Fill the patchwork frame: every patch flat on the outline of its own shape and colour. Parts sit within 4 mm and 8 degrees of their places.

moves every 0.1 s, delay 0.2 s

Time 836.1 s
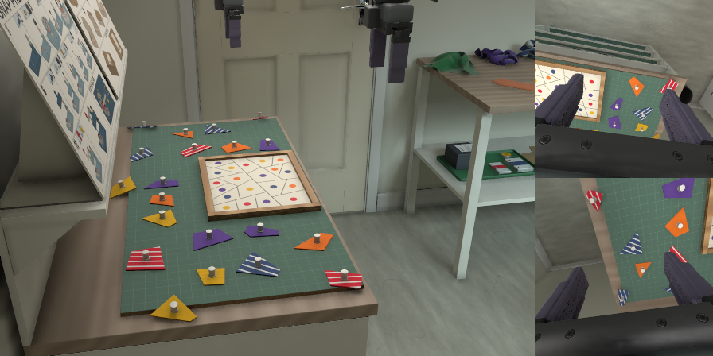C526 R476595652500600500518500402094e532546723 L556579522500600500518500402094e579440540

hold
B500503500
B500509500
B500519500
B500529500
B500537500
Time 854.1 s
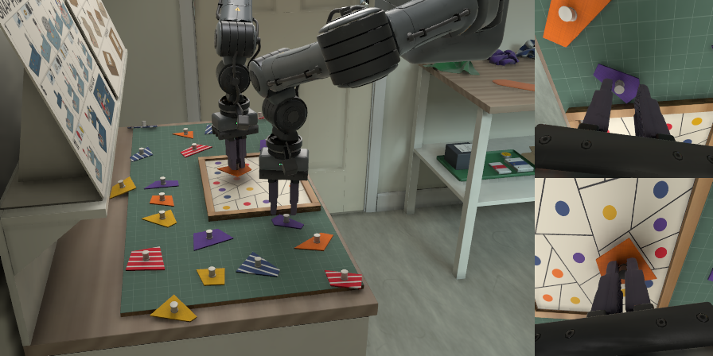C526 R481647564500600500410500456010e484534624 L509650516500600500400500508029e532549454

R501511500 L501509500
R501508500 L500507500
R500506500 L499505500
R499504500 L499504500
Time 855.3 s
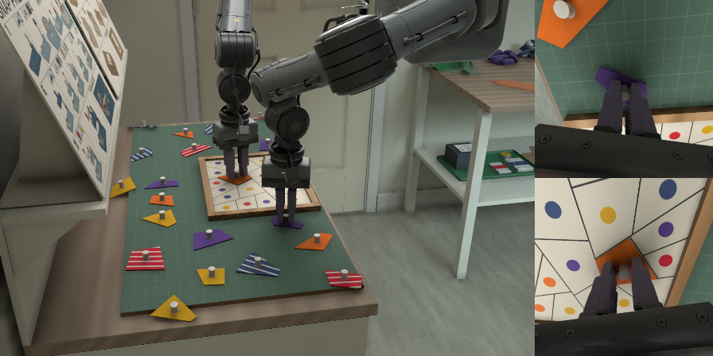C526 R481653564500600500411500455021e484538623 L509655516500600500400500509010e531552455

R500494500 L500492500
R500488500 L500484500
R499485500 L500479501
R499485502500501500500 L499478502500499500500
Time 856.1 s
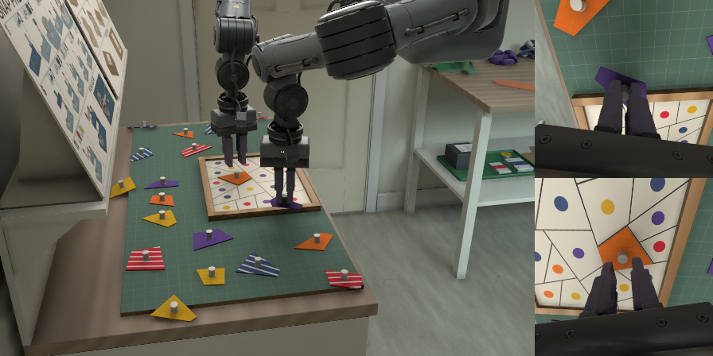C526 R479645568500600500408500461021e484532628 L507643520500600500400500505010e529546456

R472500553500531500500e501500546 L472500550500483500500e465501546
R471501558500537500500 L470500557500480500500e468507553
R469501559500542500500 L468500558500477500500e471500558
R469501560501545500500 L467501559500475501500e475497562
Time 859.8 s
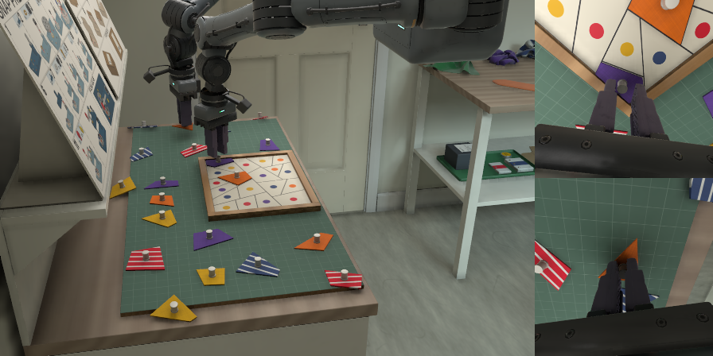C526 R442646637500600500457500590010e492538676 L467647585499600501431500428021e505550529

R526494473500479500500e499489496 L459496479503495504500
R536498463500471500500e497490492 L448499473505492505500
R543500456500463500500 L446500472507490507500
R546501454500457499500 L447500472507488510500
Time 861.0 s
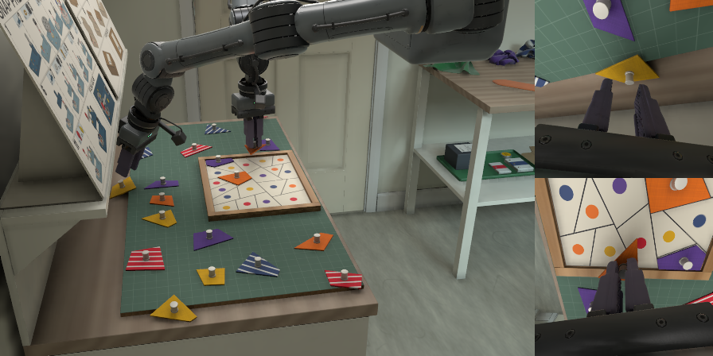C526 R497645583500600500417500444010e483534644 L416647558455588514471500404029e506557512

R516504484499489500500 L492504499501498503500
R507503493499495500500 L490503499500499501500
R501501498 L493501500
hold
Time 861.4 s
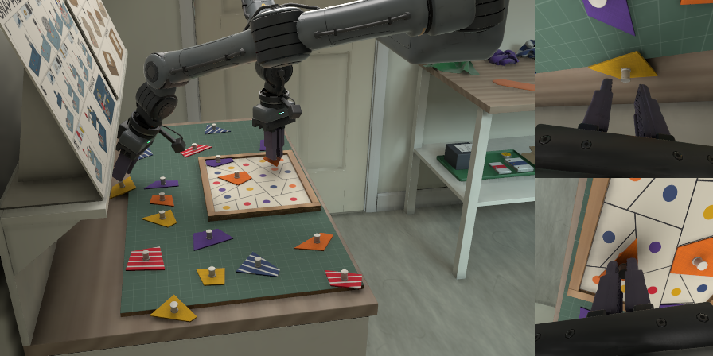C526 R503647577500600500427500432010e483536634 L413649557452587513474500403029e506560513

hold
hold
R500505500501500500500 L500504501
R500510500 L500508501
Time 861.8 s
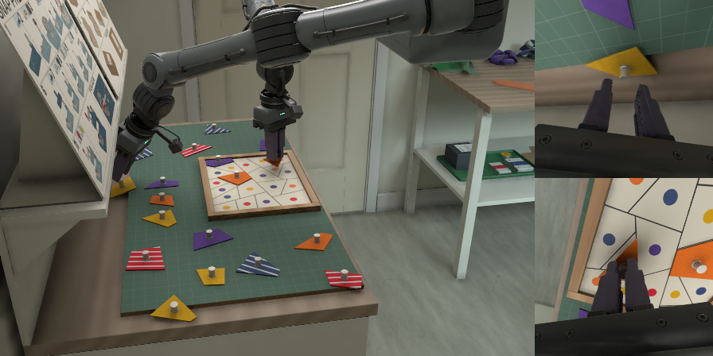C526 R503647576500600500427500432010e483536634 L413649557452587513474500403029e506560514

R500511500 L501509500
R500509500 L501507500
R500506500 L500505500
R500504500 L500503500
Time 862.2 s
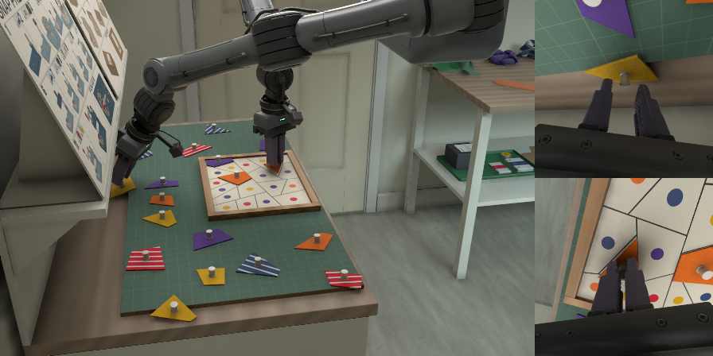C526 R503651576500600500427500432010e483539633 L413652558452587513474500403029e506562515

R500503500 L500502500
R500502500500500500511 L500501500500500500470
L500501500
hold
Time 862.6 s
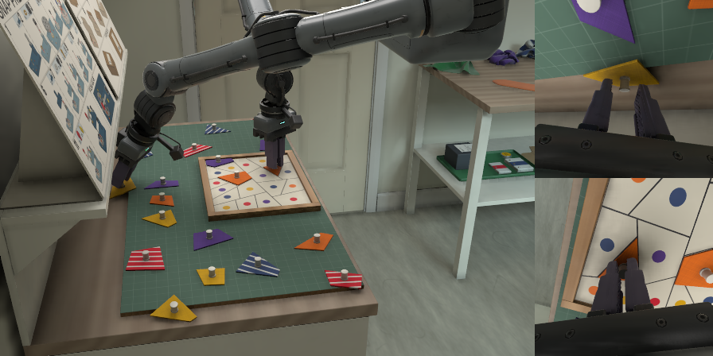C526 R503652576500600500427500432010e483540633 L413653558452587513474500403029e507563516

hold
hold
hold
R500499500 L500498500
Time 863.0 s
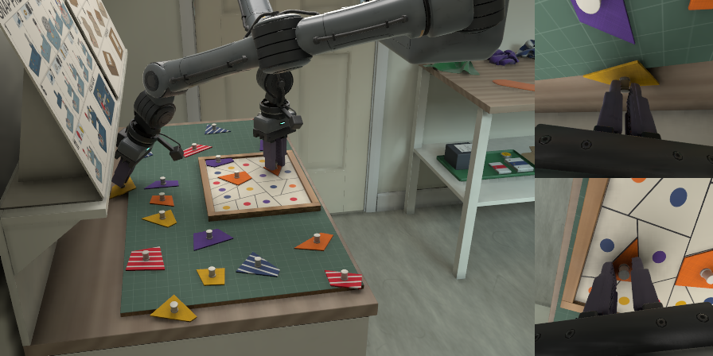C526 R504653576500600500427500432021e483540632 L413653558452587513474500403010e507563516

R500495500 L500492500
R500490500 L500486499
R499487500 L500481499
R499487502500501500500 L504480500
R499489506500504500500 L514483499500500501500
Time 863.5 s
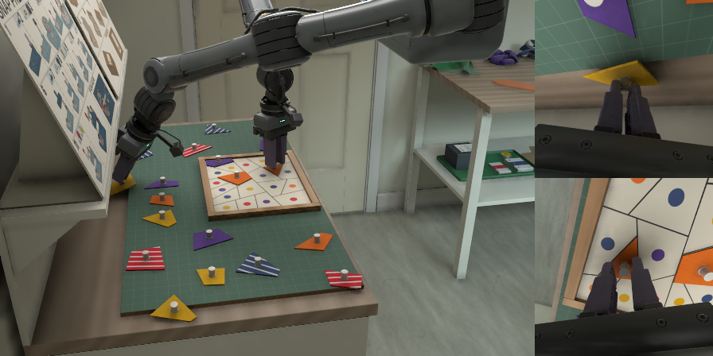C526 R504650576500600500427500432021e483537633 L413649557452587513475500403010e506560513

R500493510500506500508 L526489497500500502500
R500497517500511500500 L542496495500499502500
R498499526500516500500 L555499495501499503500
R497500536500520499500 L563501495501499505500
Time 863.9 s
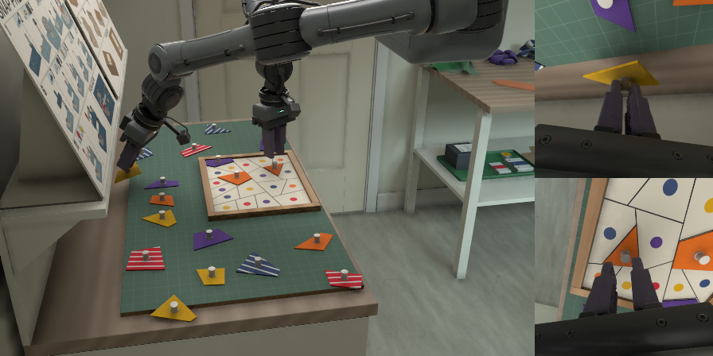C526 R503646580500600500422500437021e483535639 L421642557450586512475499403010e507555497

R496501542500524499500 L566502494500499505500
R496503545501526500500e509499545 L568502494500499505500e515503466
R496504545501526500500e512500545 L567503494500499506500e514504474
R496505540500524500500e515506545 L566504493500499505500e514509478
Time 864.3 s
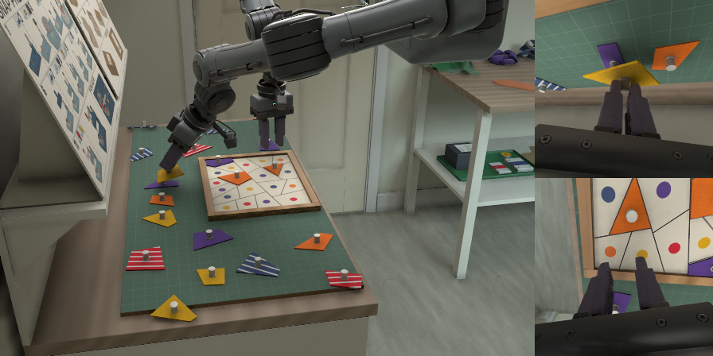C526 R501646596501600500406500467029e485535658 L449642554443581512477498403010e515557478

R498506535500520500500e517515543 L564505494500499504500e512512483
R498506527500515500500e515514532 L554505495500499503500e509512490
R498506519500511500500 L542505496500499502500e506512494
R498504510500506500500 L525503497e504508498
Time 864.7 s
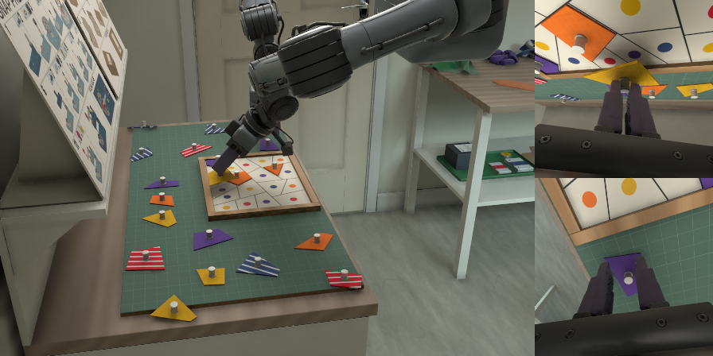C526 R500648613501600500400501500029e492540677 L478643552437577511479496402010e520561470

R499503504501502500500 L512502498
L504501499
hold
L500501500500500501500
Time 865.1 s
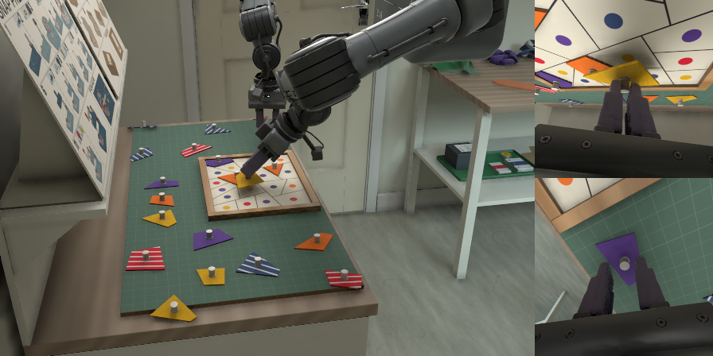C526 R499650617501600500400501508029e493541679 L488644551436576510479496402010e521564470

hold
L500500500
hold
hold
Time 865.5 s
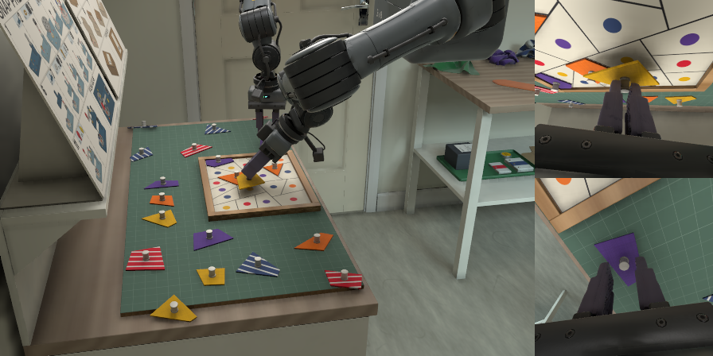C526 R499650617501600500400501508029e493541679 L488645551435575510479496402010e521564470

R500504500 L501505500498499500500
R500508500499500501500 L502510499496498500500
R501509501 L502511499
R500508501e502511503 L501509500
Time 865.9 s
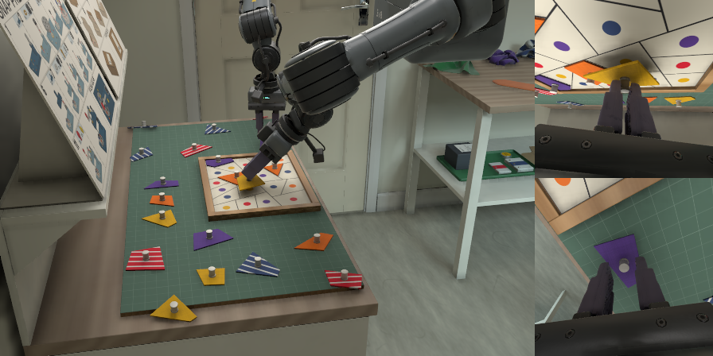C526 R499652617500600500400500508029e493542679 L488647551435576507481493402010e521567472

R499506499e502512503 L499507499e498497503
R500503500e502509503 L499504501e497494503
R499501500e501505501 L499502502e498496502
R500502500 Le499500501
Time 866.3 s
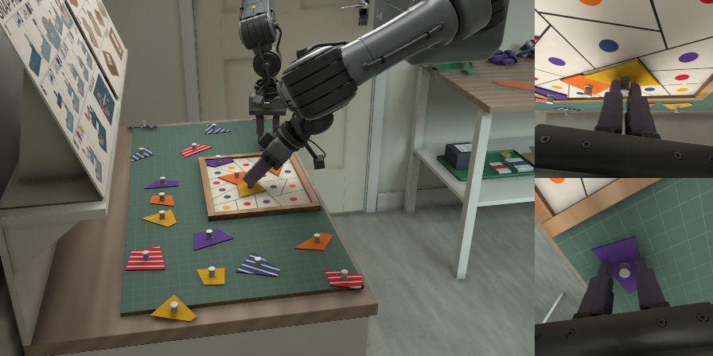C526 R499654617500600500400500508029e494546680 L488650551435576507481492402010e520567473

L500500500
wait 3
R501500500500500500470 L500500500500500500512
hold
R500500500
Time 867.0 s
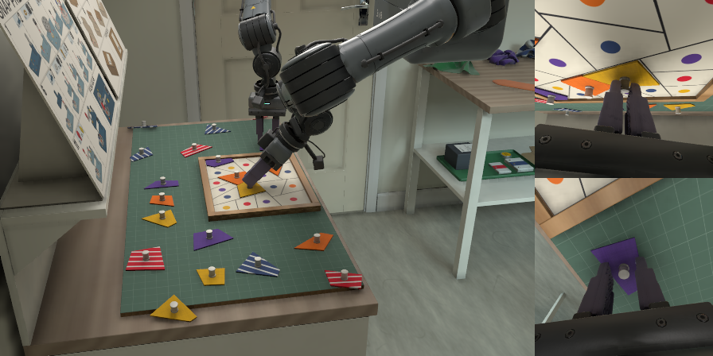C526 R499654617500600500400500508029e494547680 L488650551435576507481492402010e520567473

hold
hold
hold
R500499500 L500499500
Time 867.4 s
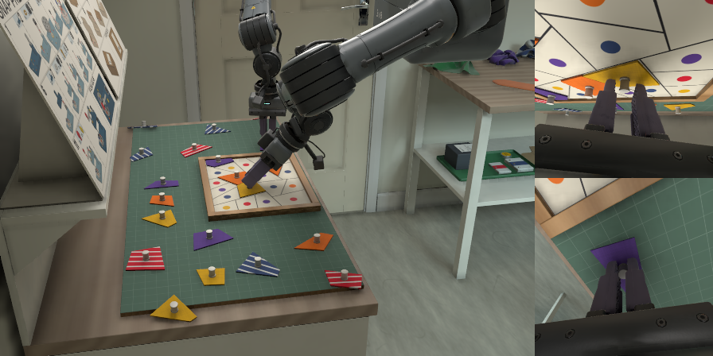C526 R499654617500600500400500508011e494547680 L488650551435576507481492402022e520567473

R500492500 L500496500
R500484500 L500492500
R500479500501500499500 L500490499
R500478498 L499489497500500499500
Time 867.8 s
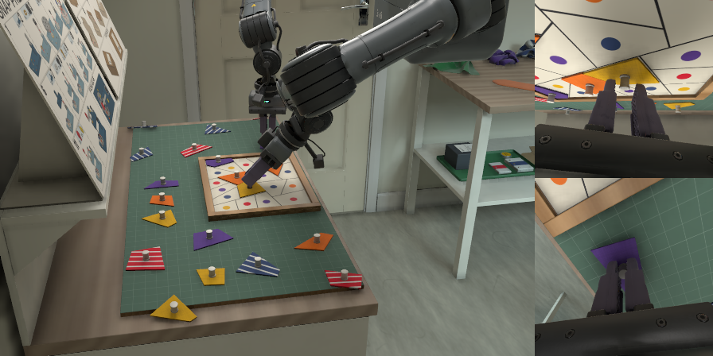C526 R499651617500600499400500508010e494545681 L488648551435576507481492402022e521567473

R500481490500500500500 L498491489500500498500
R499488481 L496494479499501496508
R499494465500499500500 L494497464498501493500e515477469
R499498452500498500500 L491499451498502490500e525471460
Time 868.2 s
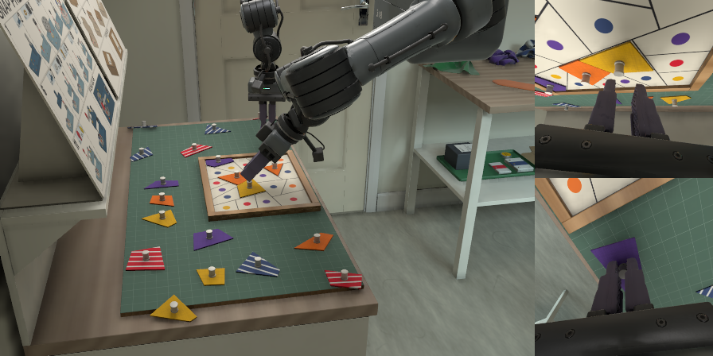C526 R499643613500600500400500508010e493541678 L487645546438578507480493402022e523565467

R499500442500497500500 L489500440498503487500e534472457
R499501436500496500500 L489500435497503484500e533474462
R499501433500496500500 L489500434497504481500e527477475
R499501433499496500500 L489500435497504480500e519482484
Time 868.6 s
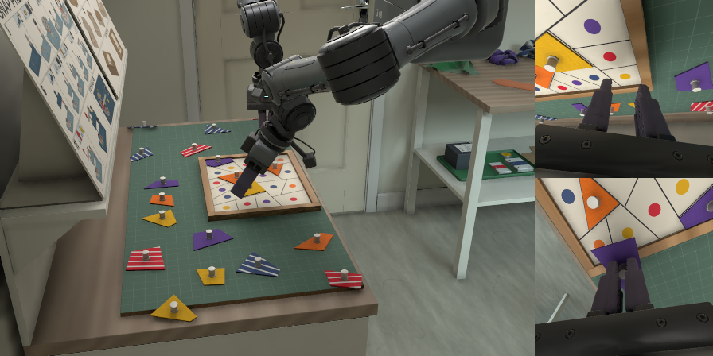C526 R499643588500600500400500503010e484541652 L483645521454589506475494403030e536553451

R498502433499496500500 L489503434496503480500e509486492
R498503434500496500500 L490505435496503481500e500488499
R499505438500496501500e510506440 L490506438497502484500
R500506443 L490507442497501486500
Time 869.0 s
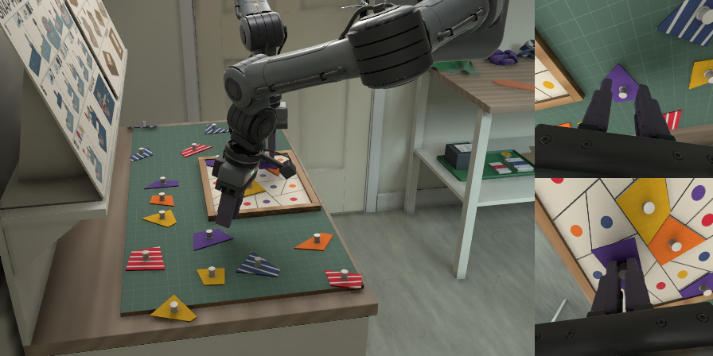C526 R499644555501600501400501497010e484544623 L478646488485599503468498405030e542546446

R499505455499498500500 L492507454498501490500
R498505468 L495508467498501494500
R499505482 L497506481498501497500
R500504492 L498504491499500498500
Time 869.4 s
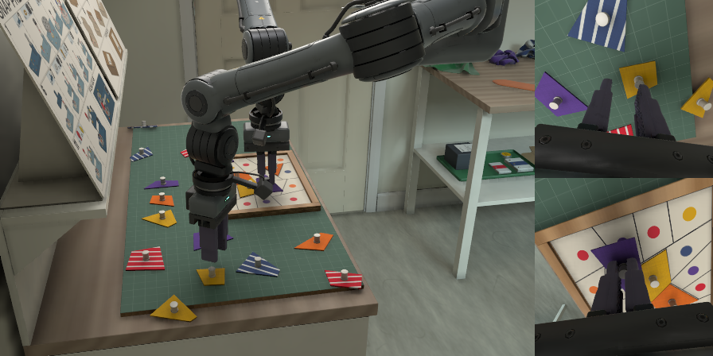C526 R499646538501600500400501494010e489547604 L476649471498600501467500406030e539546448

L499502497
hold
hold
hold
